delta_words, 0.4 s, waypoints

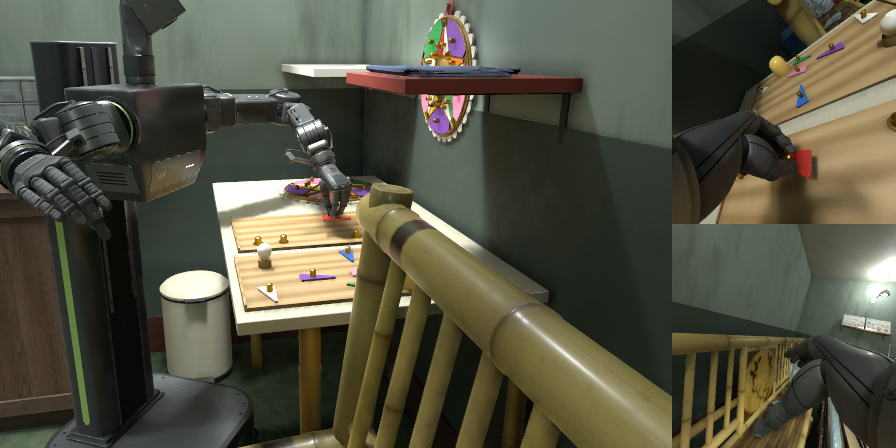R -261 179 608, 69 69 -20, 32 -54 -78, 81, tips 13 -10 103, 18 89 104, 3 90 105, -11 90 102, -24 88 86. L -6 372 1342, 1 100 -1, -64 1 77, 5, tips 13 -30 105, 20 -48 106, 5 -47 106, -8 -34 52, -18 -33 47. Base. Camera 437, 0 29 96, 100 -1 0

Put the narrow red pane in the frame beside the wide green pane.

R right 0 tipaway 0i500500500m500500500r500500500 L right 19 away 147 ccw 2 close 5t502495499i499503499m500501500r500500500l500500500 B500500500
